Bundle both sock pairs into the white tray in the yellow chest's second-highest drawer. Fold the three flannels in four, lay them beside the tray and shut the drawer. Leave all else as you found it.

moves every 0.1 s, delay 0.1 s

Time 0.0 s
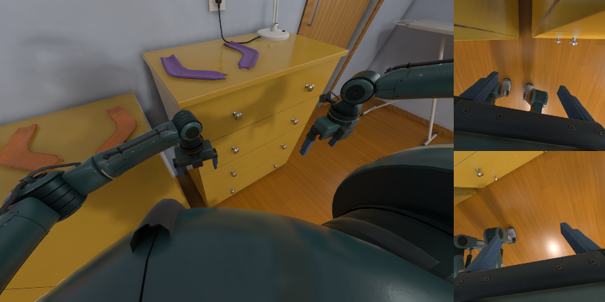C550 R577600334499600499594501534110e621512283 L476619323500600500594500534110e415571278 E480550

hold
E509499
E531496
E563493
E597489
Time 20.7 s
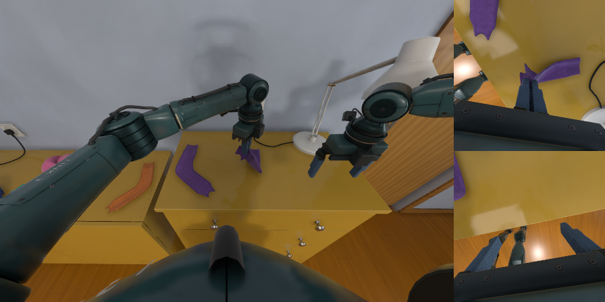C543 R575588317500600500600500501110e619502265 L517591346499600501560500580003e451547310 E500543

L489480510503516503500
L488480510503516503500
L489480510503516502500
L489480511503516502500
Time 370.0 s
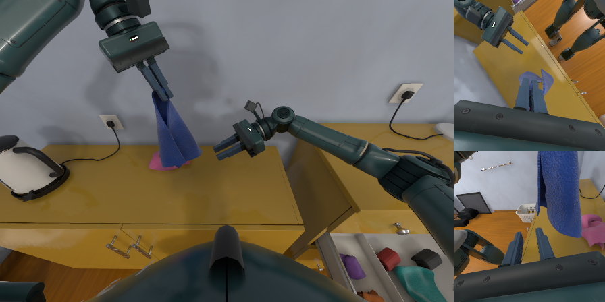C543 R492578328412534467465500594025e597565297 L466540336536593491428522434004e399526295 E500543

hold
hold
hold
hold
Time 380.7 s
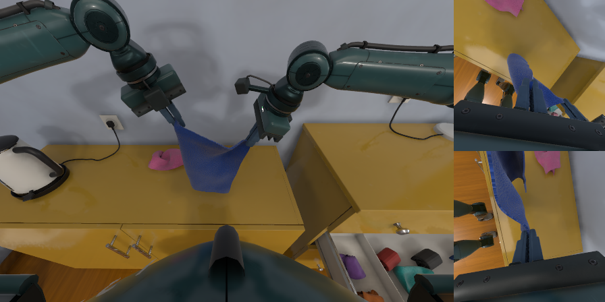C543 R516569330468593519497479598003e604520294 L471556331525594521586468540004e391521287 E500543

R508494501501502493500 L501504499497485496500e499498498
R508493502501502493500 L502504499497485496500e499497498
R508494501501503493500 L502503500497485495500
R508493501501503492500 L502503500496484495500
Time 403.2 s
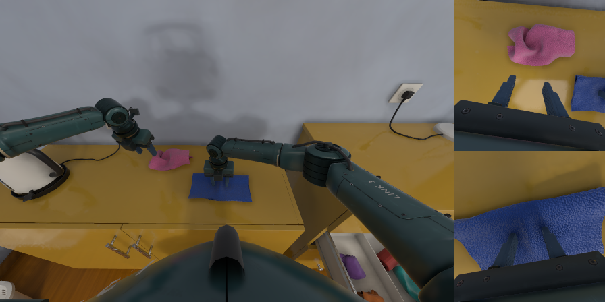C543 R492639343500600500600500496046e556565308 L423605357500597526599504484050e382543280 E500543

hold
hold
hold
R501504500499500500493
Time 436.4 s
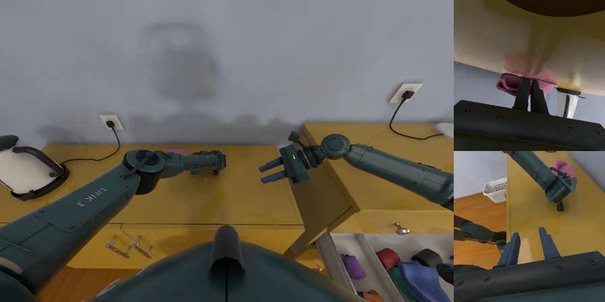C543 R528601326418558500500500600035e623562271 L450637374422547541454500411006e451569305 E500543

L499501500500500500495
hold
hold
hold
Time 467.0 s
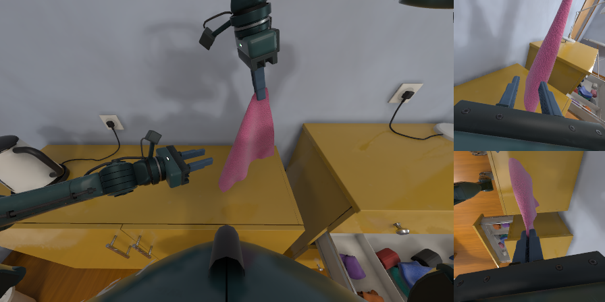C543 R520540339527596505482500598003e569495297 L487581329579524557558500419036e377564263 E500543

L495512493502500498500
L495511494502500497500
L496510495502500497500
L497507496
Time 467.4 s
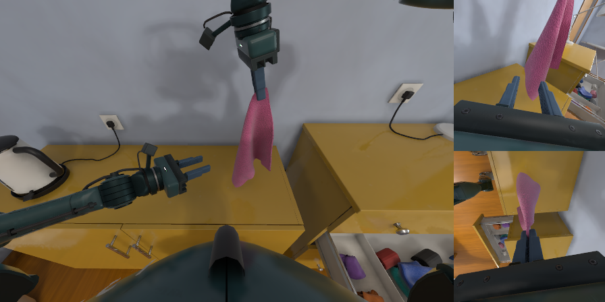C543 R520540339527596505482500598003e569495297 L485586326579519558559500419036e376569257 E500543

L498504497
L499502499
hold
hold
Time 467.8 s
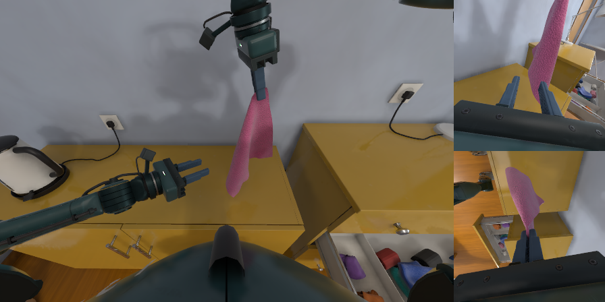C543 R520540339527596505482500598003e569495297 L484587325580518558559500419036e376571255 E500543

hold
hold
hold
hold
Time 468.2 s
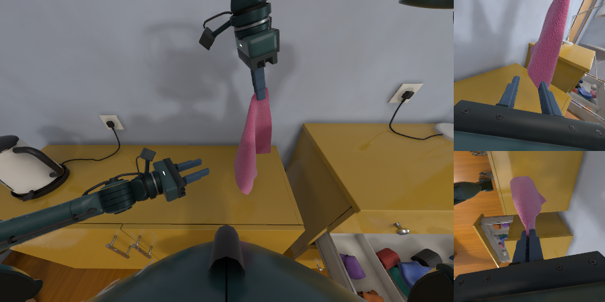C543 R520540339527596505482500598003e569495297 L484587325580518558559500419036e376571255 E500543

hold
hold
hold
hold
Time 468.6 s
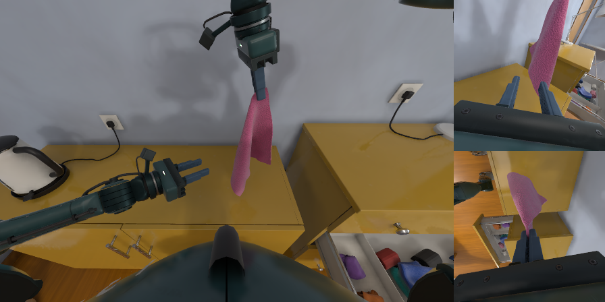C543 R520540339527596505482500598003e569495297 L484587325580518558559500419036e376571255 E500543

hold
hold
hold
hold
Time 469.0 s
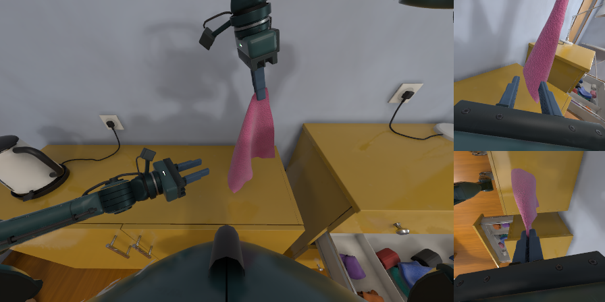C543 R520540339527596505482500598003e569495297 L484587325580518558559500419036e376571255 E500543

hold
hold
hold
hold
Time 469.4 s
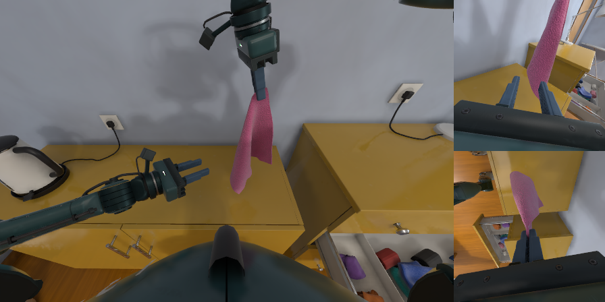C543 R520540339527596505482500598003e569495297 L484587325580518558559500419036e376571255 E500543

hold
hold
hold
hold
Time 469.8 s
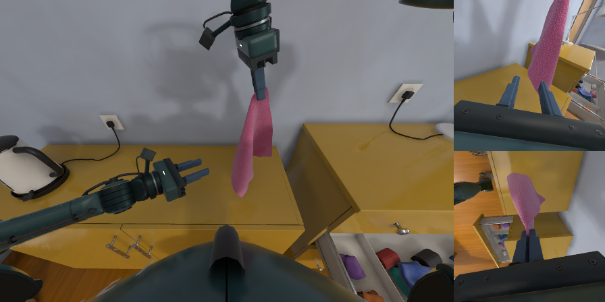C543 R520540339527596505482500598003e569495297 L484587325580518558559500419036e376571255 E500543

hold
hold
hold
hold
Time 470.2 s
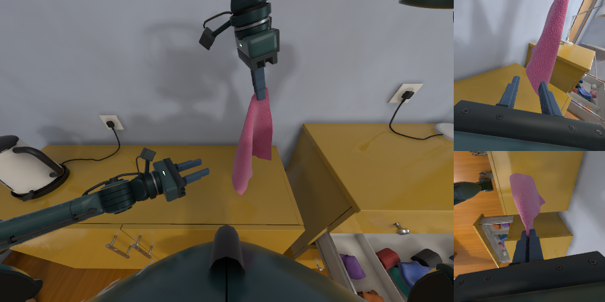C543 R520540339527596505482500598003e569495297 L484587325580518558559500419036e376571255 E500543

hold
hold
hold
hold
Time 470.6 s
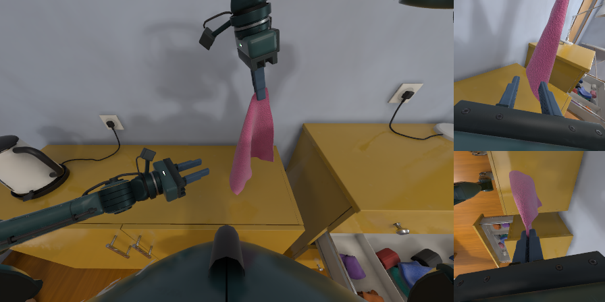C543 R520540339527596505482500598003e569495297 L484587325580518558559500419036e376571255 E500543

hold
hold
hold
hold
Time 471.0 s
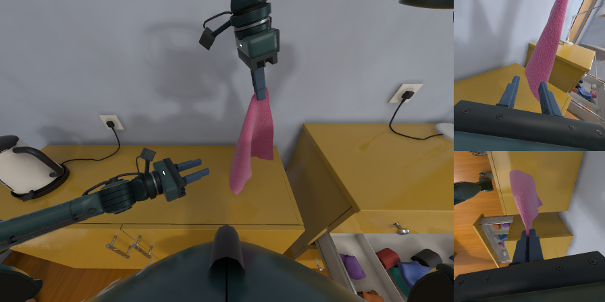C543 R520540339527596505482500598003e569495297 L484587325580518558559500419036e376571255 E500543

hold
hold
hold
hold
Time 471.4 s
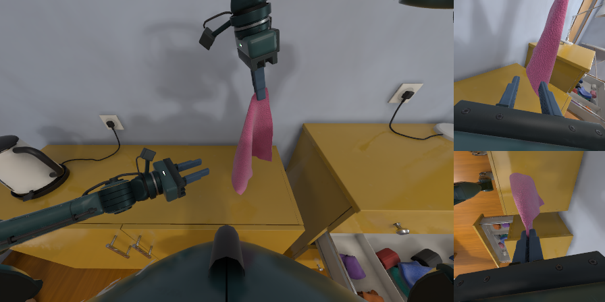C543 R520540339527596505482500598003e569495297 L484587325580518558559500419036e376571255 E500543

hold
hold
hold
hold
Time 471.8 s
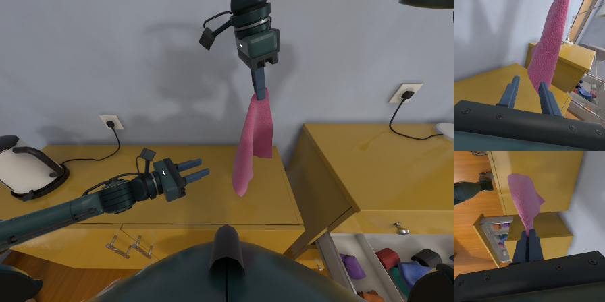C543 R520540339527596505482500598003e569495297 L484587325580518558559500419036e376571255 E500543

hold
hold
hold
hold
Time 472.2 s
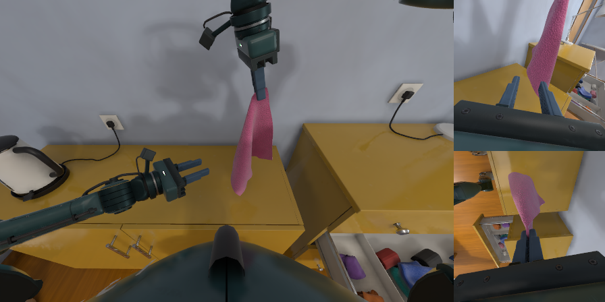C543 R520540339527596505482500598003e569495297 L484587325580518558559500419036e376571255 E500543

hold
hold
hold
hold
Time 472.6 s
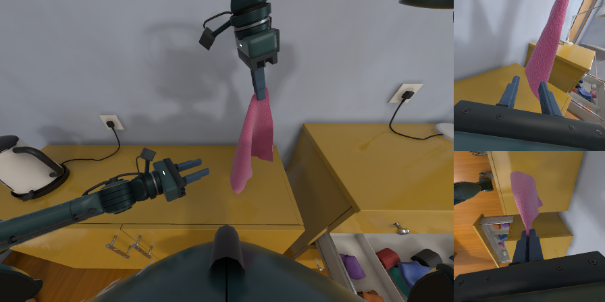C543 R520540339527596505482500598003e569495297 L484587325580518558559500419036e376571255 E500543

hold
hold
hold
hold
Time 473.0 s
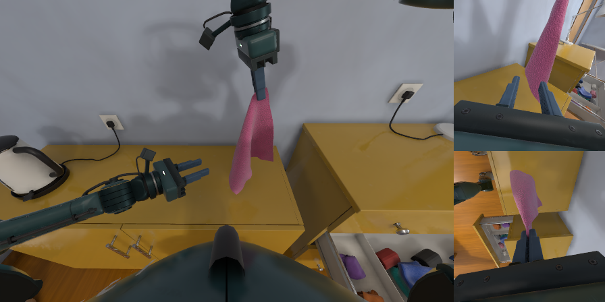C543 R520540339527596505482500598003e569495297 L484587325580518558559500419036e376571255 E500543

hold
hold
hold
hold
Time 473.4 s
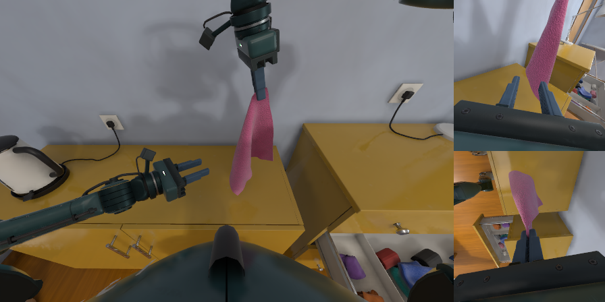C543 R520540339527596505482500598003e569495297 L484587325580518558559500419036e376571255 E500543

hold
hold
hold
hold
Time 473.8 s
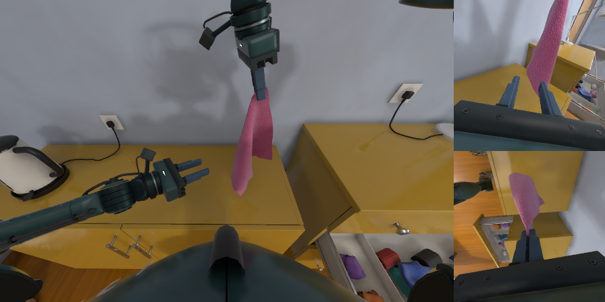C543 R520540339527596505482500598003e569495297 L484587325580518558559500419036e376571255 E500543

hold
hold
hold
hold
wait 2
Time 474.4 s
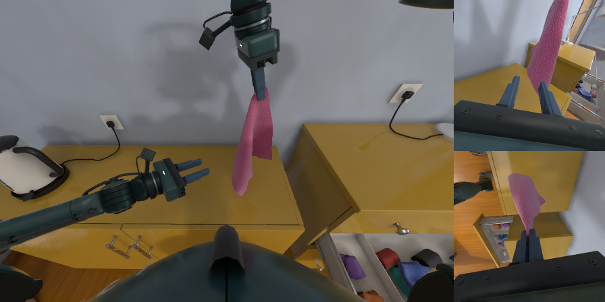C543 R520540339527596505482500598003e569495297 L484587325580518558559500419036e376571255 E500543

hold
hold
hold
hold
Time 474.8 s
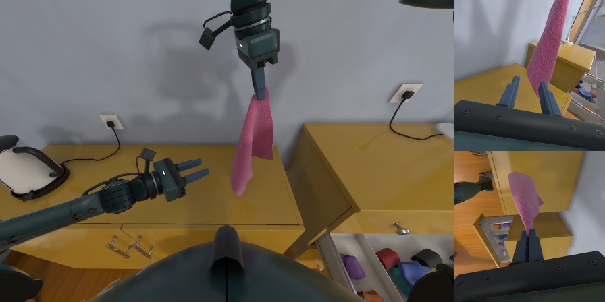C543 R520540339527596505482500598003e569495297 L484587325580518558559500419036e376571255 E500543

hold
hold
hold
hold
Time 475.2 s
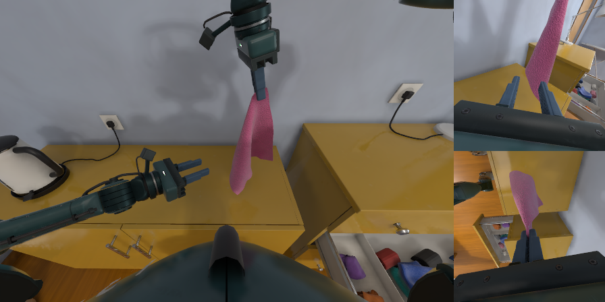C543 R520540339527596505482500598003e569495297 L484587325580518558559500419036e376571255 E500543

hold
hold
R500500500501493498500e499497497
R500500500501487497500
R500499500501484497500
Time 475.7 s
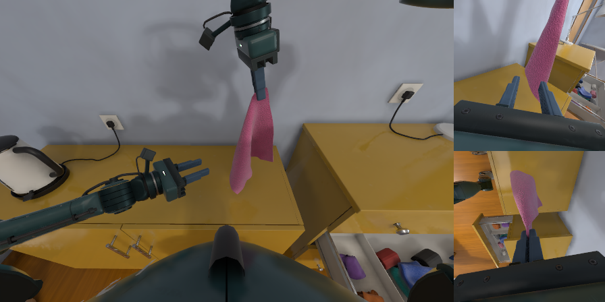C543 R520540339528596506479500598003e569494296 L484587325580518558559500419036e376570255 E500543

R500500501501484497500
R500500501502485497500
R500500500502484497500
R500499500502484497500e504496497
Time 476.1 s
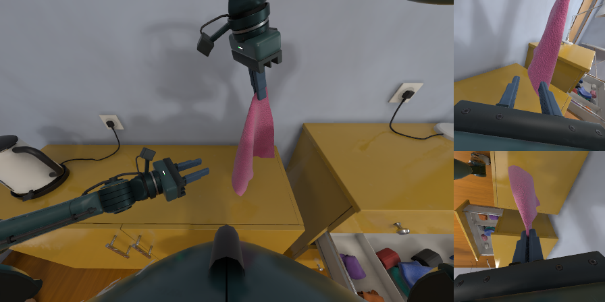C543 R520540339530594514458500591003e570494296 L484587325580518558559500419036e376570255 E500543

R500499501501485496500
R500500501502485497500
R500500500503485498500
R501500500503485498500
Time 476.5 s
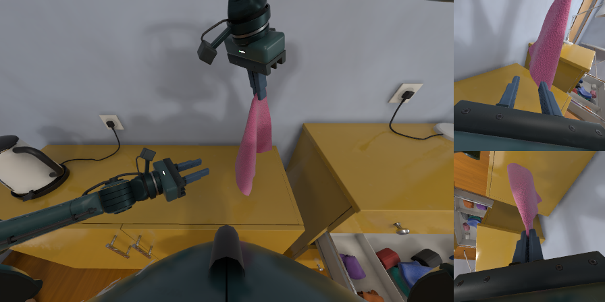C543 R520540339530592524438500579003e573493295 L484587325580518558559500419036e376570255 E500543

R501499500502485498500
R500499500502485497500
R500500500503485497500e508498496
R500500501503485498500
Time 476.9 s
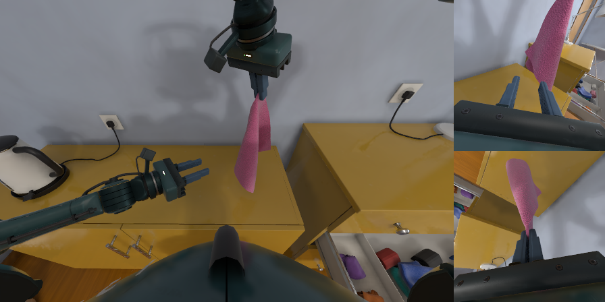C543 R521540339526590534421500561003e577493293 L484587325580518558559500419036e376570255 E500543

R500499501503485498500
R500500501503485498500
R500500500503484499500
R501500500503485499500
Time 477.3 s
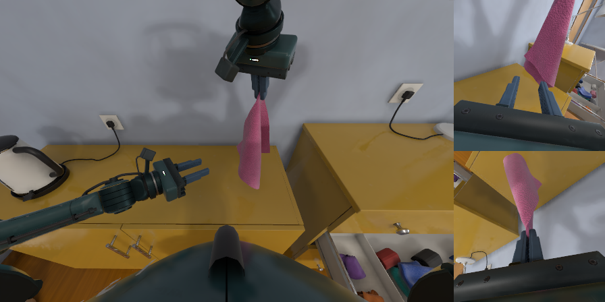C543 R521540339521588543410500544003e581493293 L484587325580518558559500419036e376570255 E500543

R501499500503485499500
R500500500503485499500
R500500500503485499500e514502494
R500500501504485499500
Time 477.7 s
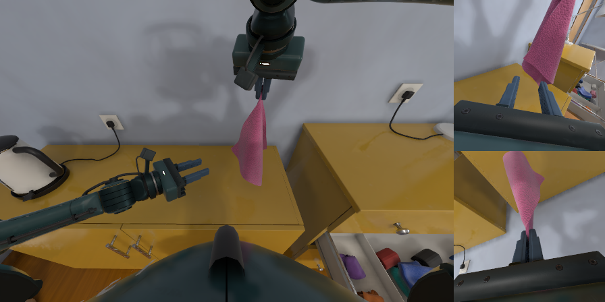C543 R521540339512586550403500523003e587495291 L484587325580518558559500419036e376570255 E500543

R500499501504485499500
R500500500503485500500
R501499500503484500500
R501499500503484501500
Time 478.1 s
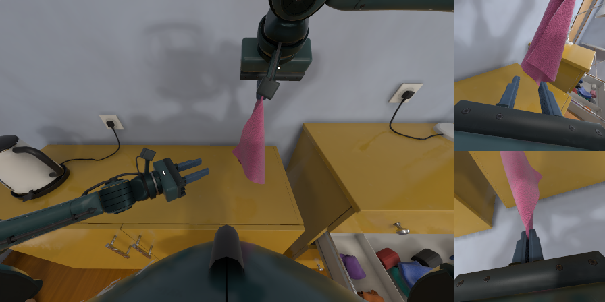C543 R521540339501583556400500501003e593497289 L484587325580518558559500419036e376570255 E500543

R500500501504485501500
R500500501504485501500
R500500500503485500500
R501500500503485500500
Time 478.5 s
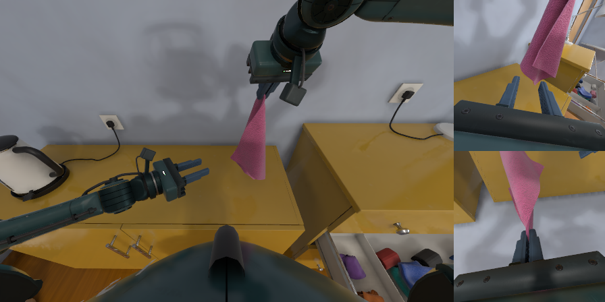C543 R521539340487580559402500479003e601502288 L484587325580518558559500419036e376570255 E500543

R501500500504485501500
R501500501503485501500e515509492
R500500501503485502500
R500499500503485502500
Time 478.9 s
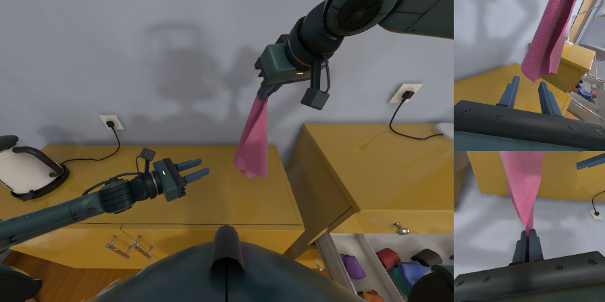C543 R521540340473577558409500458003e607507285 L484587325580518558559500419036e376570255 E500543

R500500500503485502500
R500500500503485502500
R500500501503485502500
R501500500502485502500
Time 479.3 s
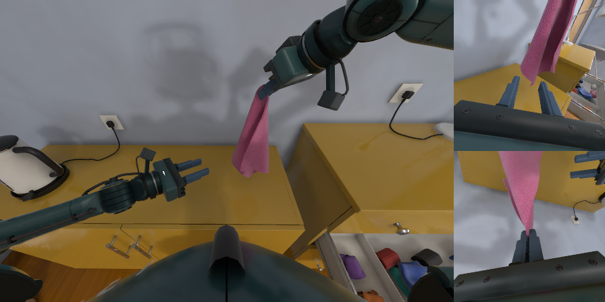C543 R521539340458573554421500439003e613512283 L484587325580518558559500419036e376570255 E500543

R501499500502485502500
R500500500502490501500
hold
hold
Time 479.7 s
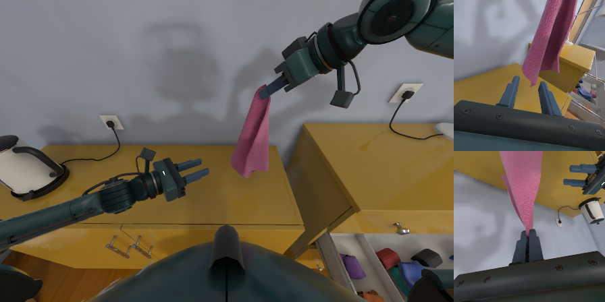C543 R521539340447570547434500425003e616518281 L484587325580518558559500419036e376570255 E500543

hold
hold
hold
hold
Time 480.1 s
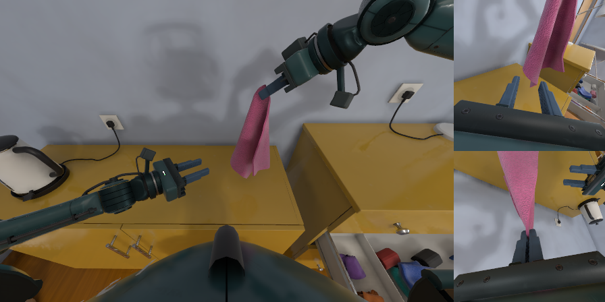C543 R521539340447570547434500425003e616518281 L484587325580518558559500419036e376570255 E500543

hold
hold
hold
hold
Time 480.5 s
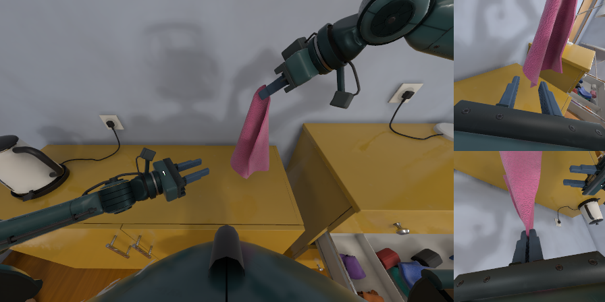C543 R521539340447570547434500425003e616518281 L484587325580518558559500419036e376570255 E500543

hold
hold
hold
hold
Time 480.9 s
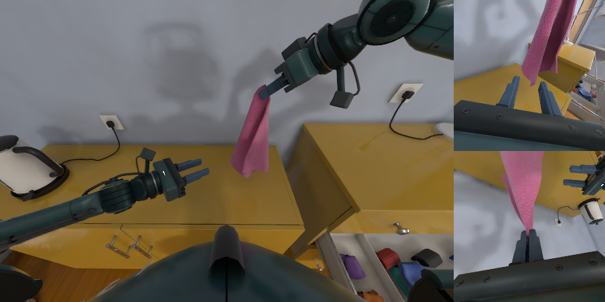C543 R521539340447570547434500425003e616518281 L484587325580518558559500419036e376570255 E500543

hold
hold
hold
hold
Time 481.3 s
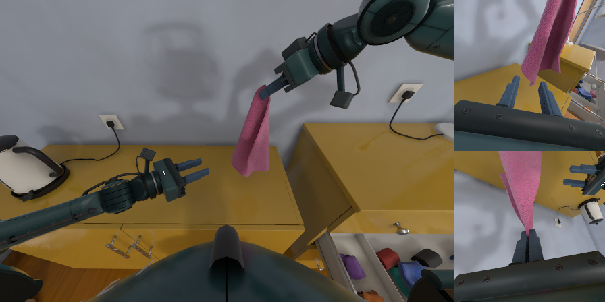C543 R521539340447570547434500425003e616518281 L484587325580518558559500419036e376570255 E500543

hold
hold
hold
hold
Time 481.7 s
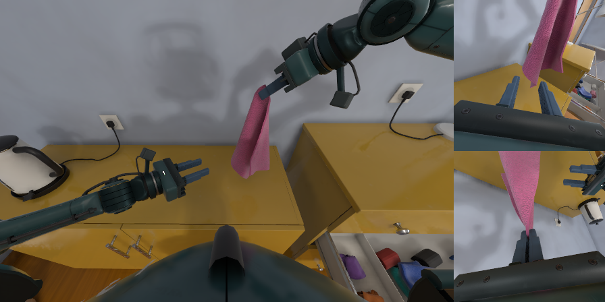C543 R521539340447570547434500425003e616518281 L484587325580518558559500419036e376570255 E500543

hold
hold
hold
hold
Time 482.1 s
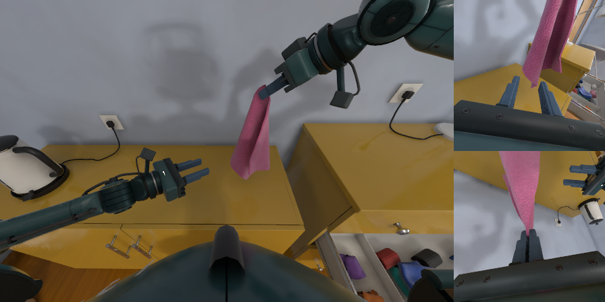C543 R521539340447570547434500425003e616518281 L484587325580518558559500419036e376570255 E500543

hold
hold
hold
hold
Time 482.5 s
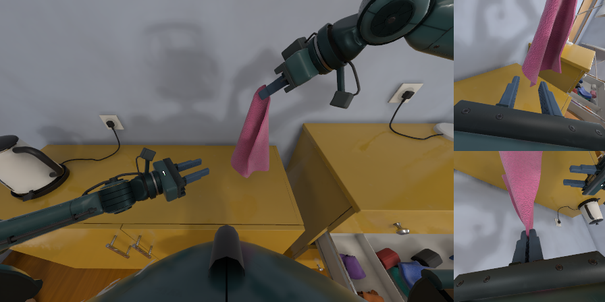C543 R521539340447570547434500425003e616518281 L484587325580518558559500419036e376570255 E500543

hold
hold
hold
L515499496497496504500e508508513
L529499492494491508500e521521526
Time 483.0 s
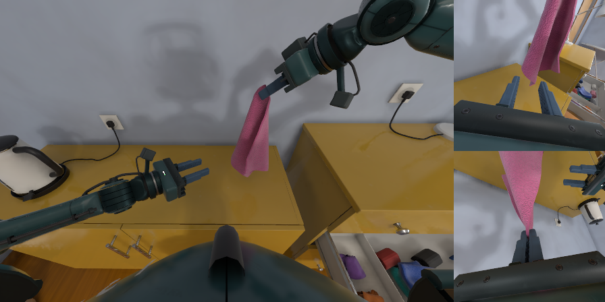C543 R521539340447570547434500425003e616518281 L484587325580518558559500419036e376570255 E500543

L536497489492488509500e532530534
L533497488492488509500e541531536
L530495488492488508500e549531537
L528494488493488507497
